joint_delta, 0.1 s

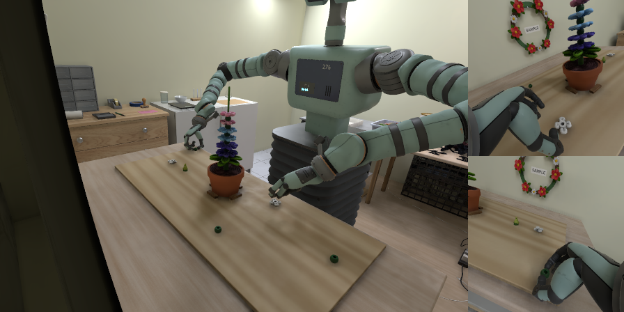R joints 19 82 -48 114 -140 20 -115, 418 -298 830, 2 50 -87, 100 -4 0, 7, tips 15 25 90, 15 53 91, 5 37 63. L joints 55 78 -78 120 44 -26 93, 439 188 873, -7 -50 -87, -99 14 0, 28, tips 13 -12 91, 13 -67 92, 5 -37 62. Torso joints 261. Camera 901 557 1207, -58 -72 -37, -79 61 5

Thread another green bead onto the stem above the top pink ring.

R500500500500500500500497t500502500i500497500m500500500 L500500500500500500500499t500500500i500500500m500500499
